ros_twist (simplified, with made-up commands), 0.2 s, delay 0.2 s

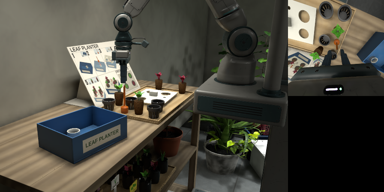R 471 187 153, 0 0 -100, -38 92 0, 29. Base. Camera -67 1150 404, 40 -87 -28, -91 -42 1

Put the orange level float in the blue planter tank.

twist: {linear: {x: -0.001, y: 0.001, z: -0.061}, angular: {x: -0.01, y: 0.01, z: -0.01}}
gripper: {position: 0.023}
cmd_vel: {linear: {x: 0.000, y: 0.000}, angular: {z: 0.00}}
